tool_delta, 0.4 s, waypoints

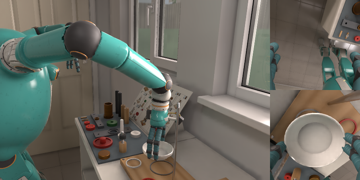R 86 407 714, -1 100 0, -38 0 -93, 104, tips 0 -62 146, 12 59 147, -12 59 147. L -374 234 1345, 0 100 0, 57 0 -82, 126, tips 0 75 145, 12 -74 147, -12 -74 147. Base. Camera 521, 0 27 96, 100 -1 0

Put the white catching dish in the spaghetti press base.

R510491524500499500485t500512501i500491501m500491501 L500500500 B500500500
